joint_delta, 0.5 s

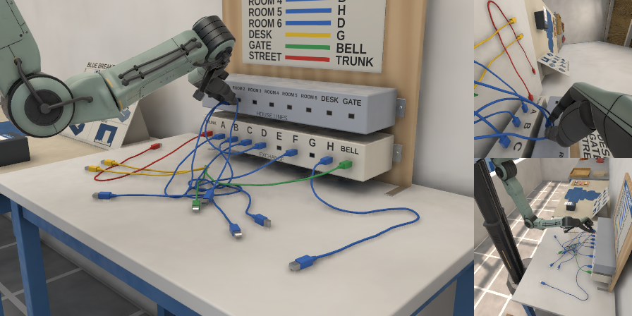R joints 35 13 98 53 -75 -113, 664 -198 177, 73 -23 -65, 39 91 11, 2, tips 18 41 149, 22 69 151, 8 54 76, -14 52 67. Torso joints 757. Base. Camera -422 -690 366, 88 38 -27, 39 -92 -2

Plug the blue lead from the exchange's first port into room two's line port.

R502494509501497501498t502511497i501489497m500500501r500500500 B500500500
